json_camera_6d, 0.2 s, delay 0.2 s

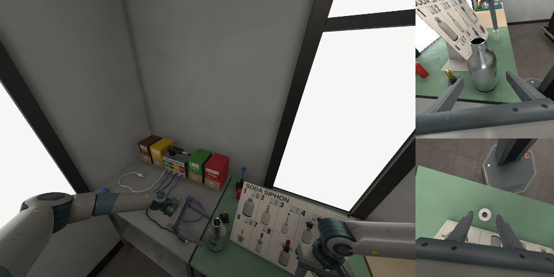R 343 514 474, -6 94 34, -94 -16 29, 60. L -17 423 647, 84 55 4, -26 46 -85, 112. Base. Camera 777, 0 -87 -49
{"right": {"position": [0.343, 0.514, 0.474], "rotation": [-0.332, 0.304, -0.893, -0.942, -0.163, 0.294], "gripper": 0.060}, "left": {"position": [-0.017, 0.423, 0.647], "rotation": [0.482, -0.696, -0.532, -0.265, 0.463, -0.846], "gripper": 0.112}, "base": [0.000, 0.000, 0.000]}

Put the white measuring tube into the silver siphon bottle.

{"right": {"position": [0.341, 0.514, 0.474], "rotation": [-0.332, 0.305, -0.893, -0.942, -0.163, 0.294], "gripper": 0.060}, "left": {"position": [-0.018, 0.422, 0.646], "rotation": [0.482, -0.695, -0.533, -0.266, 0.464, -0.845], "gripper": 0.112}, "base": [0.000, 0.000, 0.000]}
